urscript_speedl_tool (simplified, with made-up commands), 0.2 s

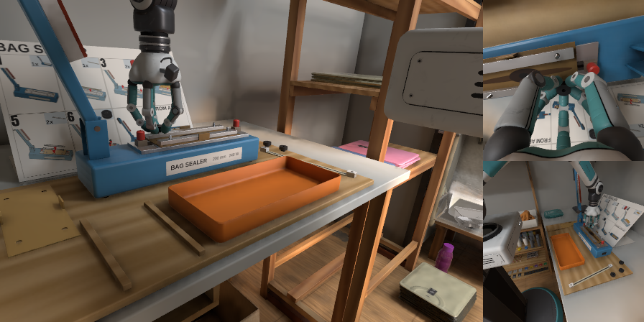R -171 152 625, 0 100 0, -92 0 39, 19, tips 0 -17 146, 17 -4 146, 10 15 146, -10 14 146, -17 -5 145. Base. Camera 264, 2 33 94, 100 -6 0

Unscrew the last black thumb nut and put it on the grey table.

speedl(in_tool([-0.003, 0.000, -0.005, 0.00, 0.00, -1.99]), a=5)
rq_move(249)
set_thumb([0.000, 0.000, 0.000])
set_index([-0.005, -0.004, 0.000])
set_middle([0.005, -0.006, -0.001])
set_ring([-0.005, 0.000, -0.002])
set_little([-0.004, 0.000, 0.005])
set_base([0.000, 0.000, 0.00])
